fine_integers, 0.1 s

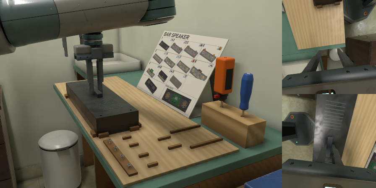R 481 -29 883, 0 -1 -100, 99 -14 0, 20. L 574 412 952, 0 -1 -100, -99 14 0, 70. Base. Camera 97 -878 1167, 54 78 -31, 82 -57 -1
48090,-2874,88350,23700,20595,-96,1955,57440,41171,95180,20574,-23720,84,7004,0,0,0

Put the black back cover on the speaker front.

48124,-2863,88270,23635,20541,-88,3455,57445,41175,95172,20580,-23727,65,7004,2,2,-1
